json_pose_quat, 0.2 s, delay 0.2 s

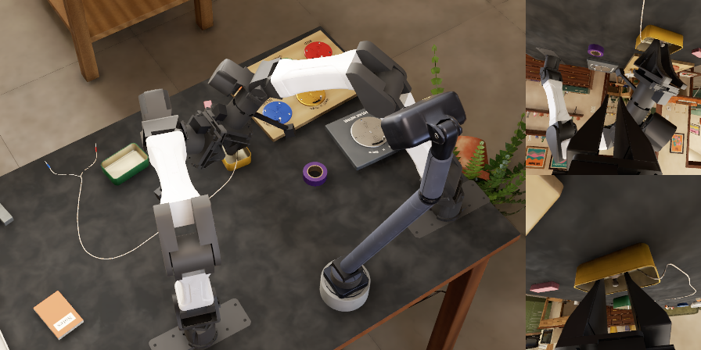R 430 32 21, 21 47 -86, -94 34 -4, 30. L 319 115 171, 8 -83 -55, 100 7 4, 15. Camera -672 563 1595, 51 -29 -81, -49 -87 0
{"right": {"position": [0.430, 0.032, 0.021], "rotation": [0.229, -0.556, 0.787, 0.139], "gripper": 0.030}, "left": {"position": [0.319, 0.115, 0.171], "rotation": [0.356, 0.607, 0.640, -0.310], "gripper": 0.015}}

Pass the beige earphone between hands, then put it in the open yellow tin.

{"right": {"position": [0.419, 0.005, 0.084], "rotation": [0.271, -0.544, 0.776, 0.167]}}
